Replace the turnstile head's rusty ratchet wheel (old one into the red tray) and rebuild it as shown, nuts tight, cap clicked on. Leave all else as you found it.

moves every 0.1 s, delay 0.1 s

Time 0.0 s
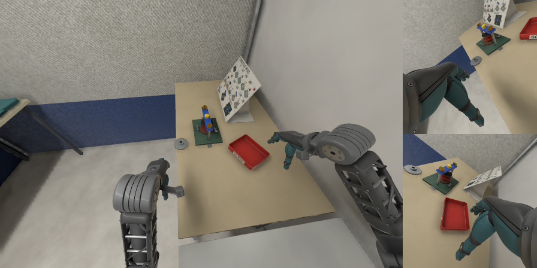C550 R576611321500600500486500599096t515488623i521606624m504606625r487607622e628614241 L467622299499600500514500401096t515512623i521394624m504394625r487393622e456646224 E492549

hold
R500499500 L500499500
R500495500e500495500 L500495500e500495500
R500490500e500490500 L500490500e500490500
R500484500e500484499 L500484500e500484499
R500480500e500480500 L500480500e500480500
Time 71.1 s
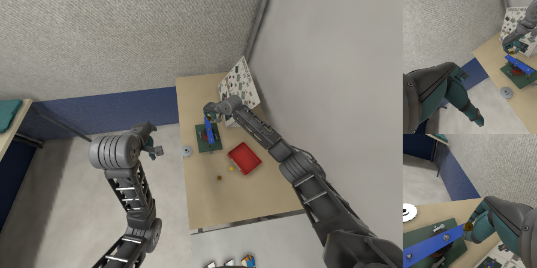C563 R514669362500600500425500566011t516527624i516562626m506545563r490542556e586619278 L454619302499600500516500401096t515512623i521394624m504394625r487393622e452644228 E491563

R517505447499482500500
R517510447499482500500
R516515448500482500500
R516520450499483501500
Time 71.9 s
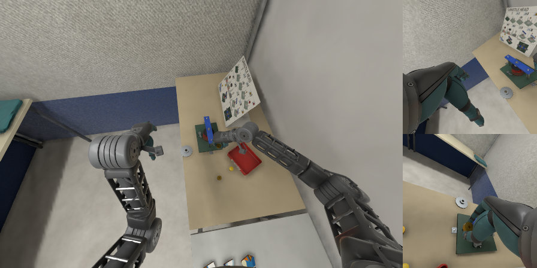C563 R526680322500600500403500524011t516527624i516562626m506545563r490542556e613621258 L454619302499600500516500401096t515512623i521394624m504394625r487393622e452644228 E491563

R511539465499488500500
R508545475499491500500
R505548482500494500500
R503543490500496500500
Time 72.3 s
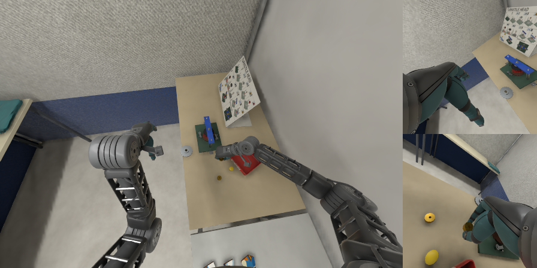C563 R531697309500600500400500510011t516527624i516562626m506545563r490542556e617623251 L454619302499600500516500401096t515512623i521394624m504394625r487393622e452644228 E491563

R501532496
R500519500
R500508500
hold
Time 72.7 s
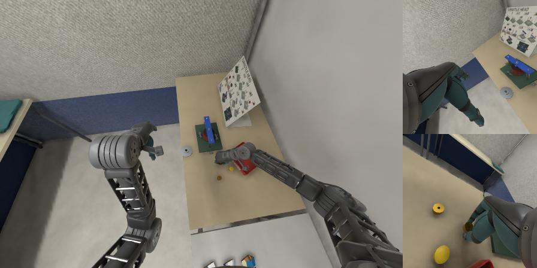C563 R531708307500600500400500507011t516527624i516562626m506545563r490542556e614627249 L454619302499600500516500401096t515512623i521394624m504394625r487393622e452644228 E491563

hold
Rt500517496r500501500
R500500500
R500502500
R500504500
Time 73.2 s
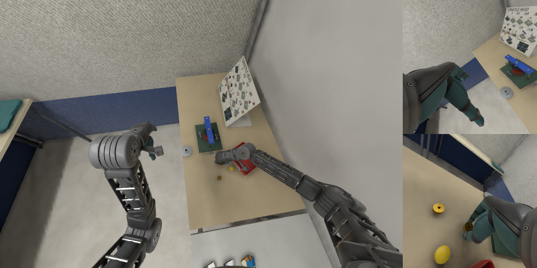C563 R531708307500600500400500507011t515527624i516562626m506545563r490543556e613628249 L454619302499600500516500401096t515512623i521394624m504394625r487393622e452644228 E491563

R500505500
R500504500
R500504500
R500505500
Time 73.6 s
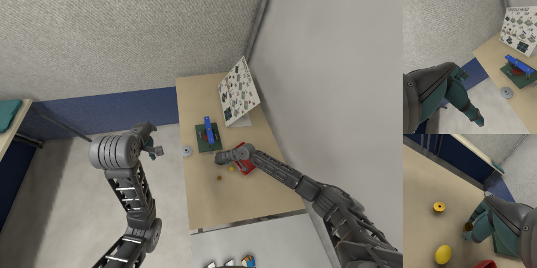C563 R531710307500600500400500507011t515527625i516562626m506545563r490543556e613628249 L454619302499600500516500401096t515512623i521394624m504394625r487393622e452644228 E491563

R500500500
hold
hold
hold
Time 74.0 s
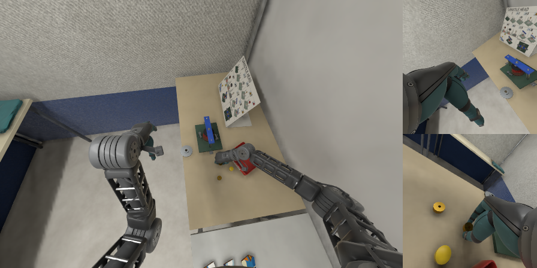C563 R531710307500600500400500507011t515527625i516562626m506545563r490543556e613628249 L454619302499600500516500401096t515512623i521394624m504394625r487393622e452644228 E491563

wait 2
Rt501514496i502487496
R501500500t500505499i500496499
Rt500499500i500501500
Rt500497500i500503500
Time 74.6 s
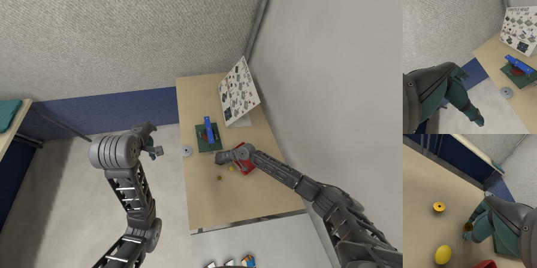C563 R531710307500600500400500507012t515526625i516563626m506545563r490543556e613628249 L454619302499600500516500401096t515512623i521394624m504394625r487393622e452644228 E491563

Rt500495500i500505500
Rt500488499i500515499m500498503r500498504
Rt500492500i499516499m500497505r500499505
Rt500496500i499514499m500499509r500499505
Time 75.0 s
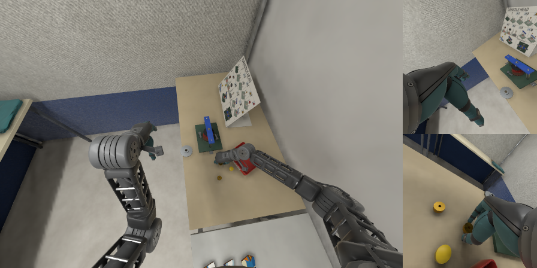C563 R531710307500600500400500507025t515518624i516572625m506544565r490542558e613628249 L454619302499600500516500401096t515512623i521394624m504394625r487393622e452644228 E491563

Ri499502500m500500506r500499506
Rm500501505
R500498500t500501500i500496501m500501503r500499504
R500489500
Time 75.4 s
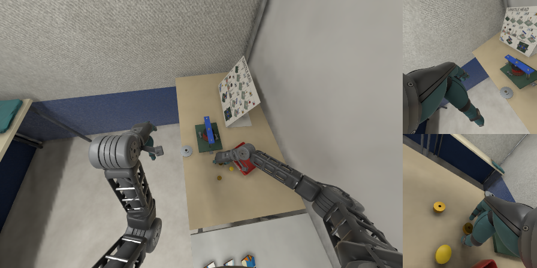C563 R531710307500600500400500507029t515517625i515578625m506543572r490541565e613628249 L454619302499600500516500401096t515512623i521394624m504394625r487393622e452644228 E491563

R500477500
R500462500
R500451501
R498446507500499500500
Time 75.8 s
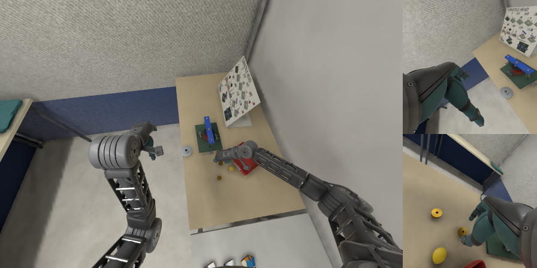C563 R531699307500600500400500507028t515517625i515577626m506544574r490541566e616625249 L454619302499600500516500401096t515512623i521394624m504394625r487393622e452644228 E491563

R495448515500498500500
R489454526500496500500
R485459536500495500500
R483463542500494500500
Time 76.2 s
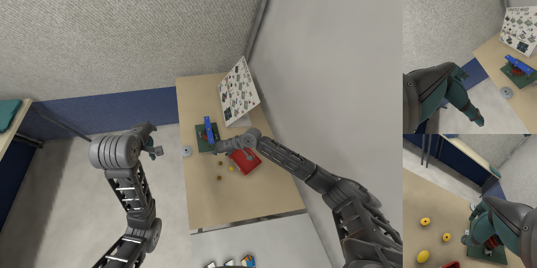C563 R528678316500600501400500503028t515517625i515577626m506544574r490541566e616620258 L454619302499600500516500401096t515512623i521394624m504394625r487393622e452644228 E491563

R483467544500494500500
R482474547500493500500
R481481550500493500500
R480489552500493500500
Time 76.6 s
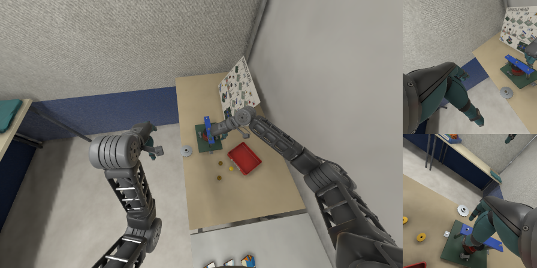C563 R521667332500600500400500495028t515517625i515577626m506544574r490541566e606619268 L454619302499600500516500401096t515512623i521394624m504394625r487393622e452644228 E491563

R480495551500493500500
R483501542500494500500
R488506531501496500500
R495519517501498499500
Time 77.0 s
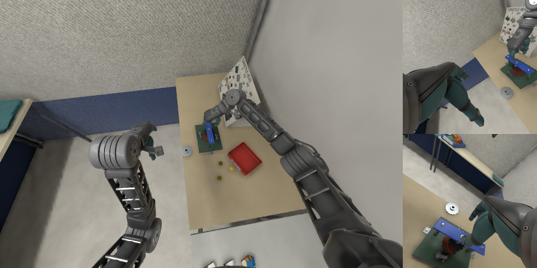C563 R514666351499600499401499485028t515517625i515577626m506544574r490541566e586614282 L454619303499600500516500401096t515512623i521394624m504394625r487393622e452644228 E491563

R498528508
R499531502
R499526501
R500516500
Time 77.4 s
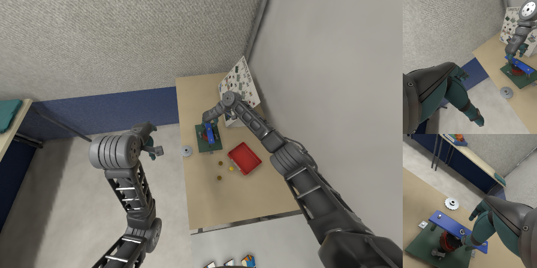C563 R513676354500600500401500484028t515517625i515577626m506544574r490541566e577613284 L454619302499600500516500401096t515512623i521394624m504394625r487393622e452644228 E491563

hold
R501501500
hold
hold
